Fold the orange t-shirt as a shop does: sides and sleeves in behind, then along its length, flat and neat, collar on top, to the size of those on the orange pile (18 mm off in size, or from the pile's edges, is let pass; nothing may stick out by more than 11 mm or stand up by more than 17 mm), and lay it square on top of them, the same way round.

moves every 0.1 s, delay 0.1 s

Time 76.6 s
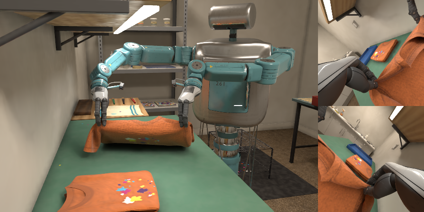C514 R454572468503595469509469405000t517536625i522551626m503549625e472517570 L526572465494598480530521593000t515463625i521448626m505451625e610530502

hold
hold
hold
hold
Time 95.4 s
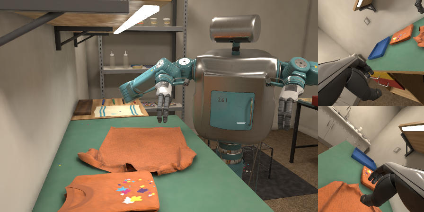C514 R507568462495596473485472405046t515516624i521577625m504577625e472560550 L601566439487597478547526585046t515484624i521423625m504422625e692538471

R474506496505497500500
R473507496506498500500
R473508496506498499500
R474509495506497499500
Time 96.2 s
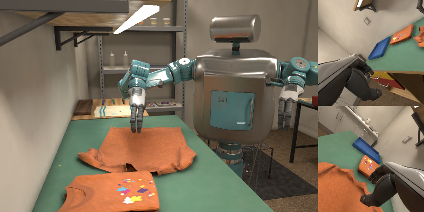C514 R485575459498600491491491401046t515516624i521577625m504577625e470557552 L601566439488597478547526585046t515484624i521423625m504422625e692538471

R479512493507497500500
R481513493508497499500
R482514493508497499500
R484513492507498500500
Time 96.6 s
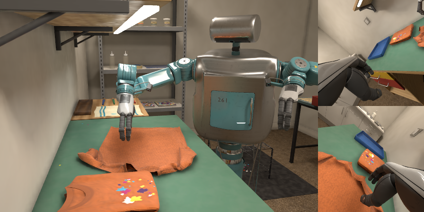C514 R476580457500600502496502400046t515516624i521577625m504577625e472556547 L601566439488597477547526585046t515484624i521423625m504422625e692538471

R486514492505498500500
R487516491503499500500
R488517491
R491517493
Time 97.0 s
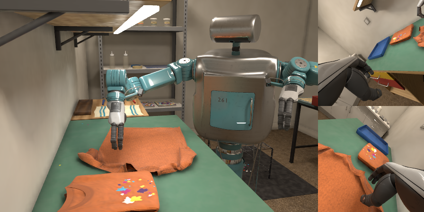C514 R470587454501599510499510401046t515516624i521577625m504577625e474556541 L601566439488597477547526585046t515484624i521423625m504422625e692538471

R494516494
R496514497
R498513499
R500512500
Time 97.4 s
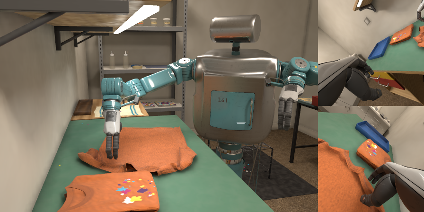C514 R467593451500599510499510401046t515516624i521577625m504577625e476558539 L601566439488597478547526585046t515484624i521423625m504422625e692538471

R500510499
R500509500
R500509500
R500507500
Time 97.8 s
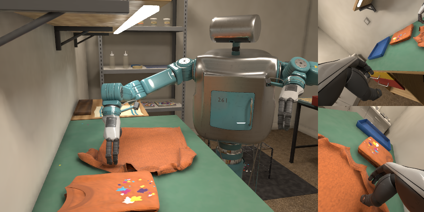C514 R466598451500599510499510401046t515516624i521577625m504577625e476560540 L601566439488597478547526585046t515484624i521423625m504422625e692538471

R500506500
R500505500
R500505500
R500504500
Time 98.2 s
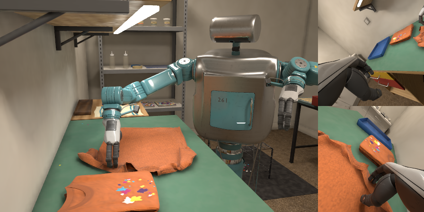C514 R466601451500599510499510401046t515516624i521577625m504577625e477561540 L601566439488597478547526585046t515484624i521423625m504422625e692538471

R500503500
hold
hold
R500500498
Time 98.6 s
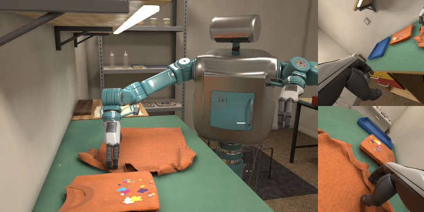C514 R466602451500599510499510401046t515516624i521577625m504577625e477561540 L601566439488597478547526585046t515484624i521423625m504422625e692538471

R500500497
R499500495
R499500495
R499500494
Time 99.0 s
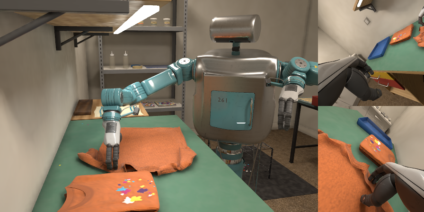C514 R466602450500599510499510401046t515516624i521577625m504577625e478561539 L601566439488597478547526585046t515484624i521423625m504422625e692538471

R499500493
R499500493
R499501494
R499500494
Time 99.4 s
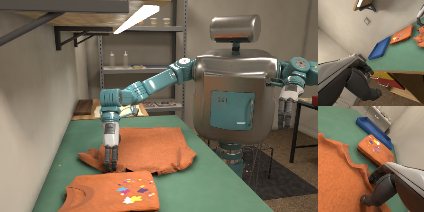C514 R466602447500599510499510401046t515516624i521577625m504577625e479560536 L601566439488597478547526585046t515484624i521423625m504422625e692538471

R499500494
R499500495
R500501496
hold
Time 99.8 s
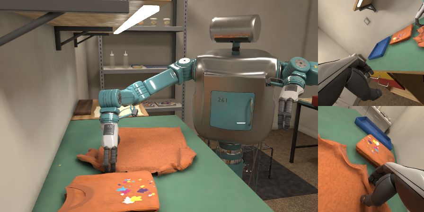C514 R465602445500599510499510401045t515516624i521577625m504577625e481559533 L601566439488597478547526585046t515484624i521423625m504422625e692538471

R500500499
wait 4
Ri500501501
hold
hold
hold
R500496500
R500492500
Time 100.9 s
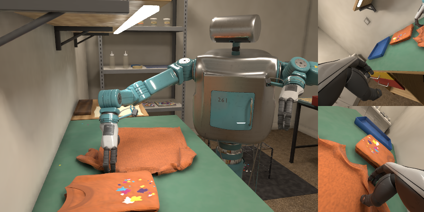C514 R465602444500600510499510401046t515516624i521577626m504577625e481559532 L601566439488597478547526585046t515484624i521423625m504422625e692538471

R500488500
R500487500i500500499
R500487500
R500487500
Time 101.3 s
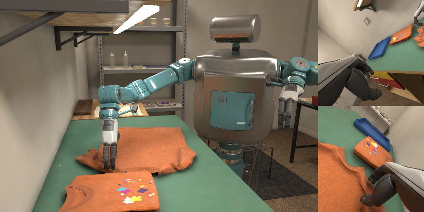C514 R465597444500600510499510401046t515516624i521578626m504577625e481557532 L601566439488597478547526585046t515484624i521423625m504422625e692538471

R500489500500499500500
R502492500500497500500
R506494501500495500500
R511495501500494500500e497497501
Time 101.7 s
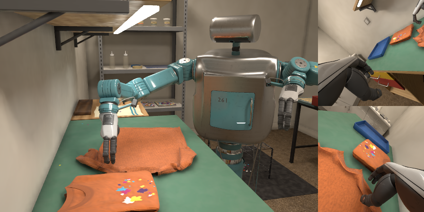C514 R466593444500599510501510401046t515516624i521578625m504577625e480555532 L601566439488597478547526585046t515484624i521423625m504422625e692538471

R516495501500494500500
R521495501500494500500
R526496501500494500500
R531497502500494500500
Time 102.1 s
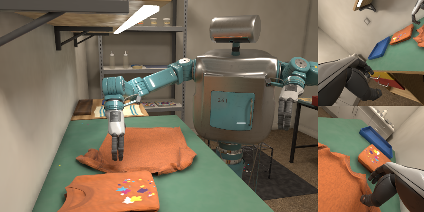C514 R472591445499600510509510401046t515516624i521578625m504577625e479555532 L601566439488597478547526585046t515484624i521423625m504422625e692538471

R534498502500494500500
R536498502501494500500
R537498502501494500500
R538499502500495499500
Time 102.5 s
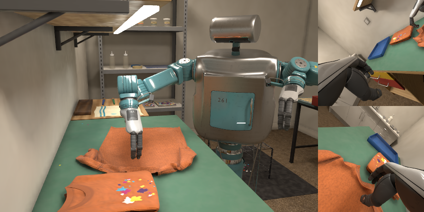C514 R486589445497599510518510402046t515516624i521578625m504577625e480558533 L601566439488597478547526585046t515484624i521423625m504422625e692538471

R536500502500495499500
R534500502500496500500
R530499502500496500500
R525499501
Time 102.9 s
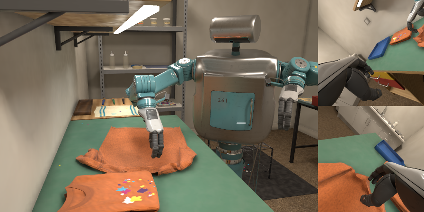C514 R502589446497599510525510404046t515516624i521578625m504577625e482560531 L601566439488597478547526585046t515484624i521423625m504422625e692538471

R514500501500498499500
R505501500
R501500500500500500500
hold
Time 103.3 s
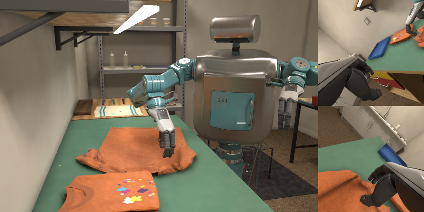C514 R509589446497600510528510405046t515516624i521578625m504577625e484561530 L601566439488597478547526585046t515484624i521423625m504422625e692538471

hold
R499503500
R499506500
R500509500
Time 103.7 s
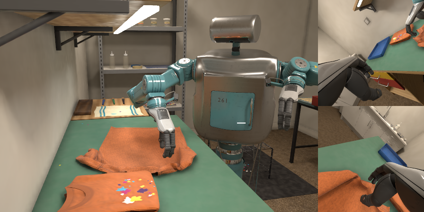C514 R509589446497599510528510404046t515516624i521578625m504577625e484561530 L601566439488597478547526585046t515484624i521423625m504422625e692538471

R500510500
R500512500
R500512500e499502503
R500513500
